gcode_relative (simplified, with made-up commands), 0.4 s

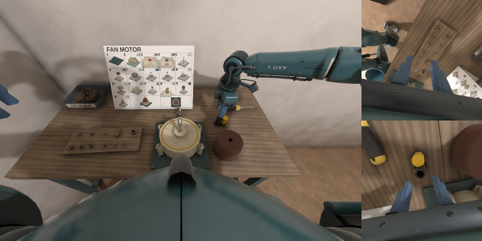R 498 -171 95, 0 0 -100, -100 0 0, 40. L 310 390 299, 1 0 -100, 94 34 1, 35. Base. Head 0 50. Camera 106 1 493, 64 0 -77, 0 -100 0

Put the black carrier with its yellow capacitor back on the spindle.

T1 G91 G1 X0.3 Y-1.6 Z-10.2 A0.0 B0.0 C-1.0 S39.8
M100 (base) 0.5 -0.6 -0.1
